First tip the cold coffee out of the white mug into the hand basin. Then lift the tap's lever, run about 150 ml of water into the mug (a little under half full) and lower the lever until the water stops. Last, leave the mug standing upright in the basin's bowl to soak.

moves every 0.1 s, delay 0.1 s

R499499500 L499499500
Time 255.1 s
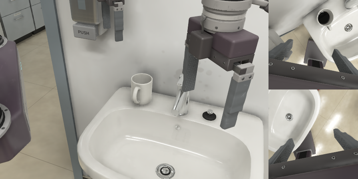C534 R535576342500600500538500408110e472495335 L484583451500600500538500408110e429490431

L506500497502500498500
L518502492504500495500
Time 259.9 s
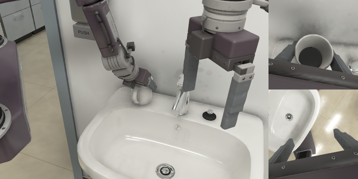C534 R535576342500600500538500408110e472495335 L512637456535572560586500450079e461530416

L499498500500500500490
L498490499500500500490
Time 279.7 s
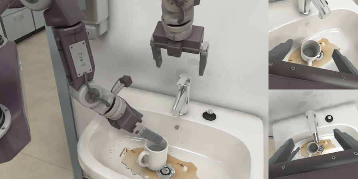C534 R534591407518588543592500461110e472499353 L513639400562572531546499411110e454531387

L495487499
hold
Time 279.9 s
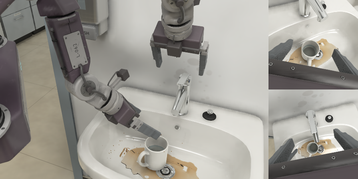C534 R534591407519588543592500461110e472499353 L512635399562572531546499411110e452525387

hold
hold
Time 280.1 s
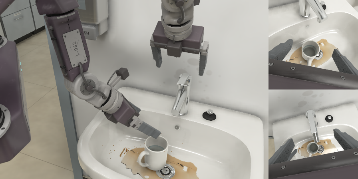C534 R534591407519588543592500461110e472499353 L512634399561573531546500411110e452525387

hold
hold
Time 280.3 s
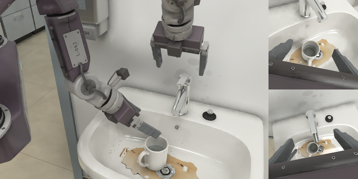C534 R534591407518588543592500461110e472499353 L512635399561572532546500411110e452525387

hold
hold
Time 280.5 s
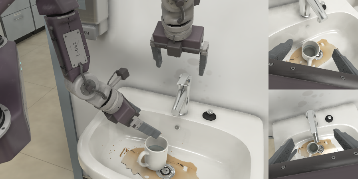C534 R534591407519588543592500461110e472499353 L512634399561572532546500411110e452525387

hold
hold
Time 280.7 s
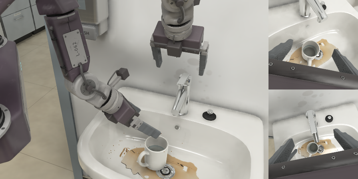C534 R534591407519588543592500461110e472499353 L512635399561572532546500411110e452525387

hold
hold
